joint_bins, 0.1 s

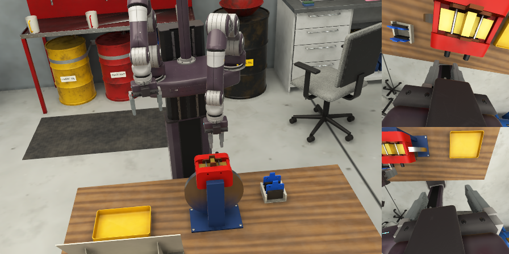R joints 12 2 14 126 0 39 -12, 331 -248 506, 0 0 -100, 0 -100 0, 94. L joints -28 41 18 105 -1 16 20, 385 14 315, 0 0 -100, -16 -99 0, 33. Torso joints 933. Base. Camera 1743 -353 1311, -83 16 -54, 23 97 -6

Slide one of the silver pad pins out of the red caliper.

128 128 128 128 128 128 128 255 129 133 128 124 130 126 125 89 128 128 128 128
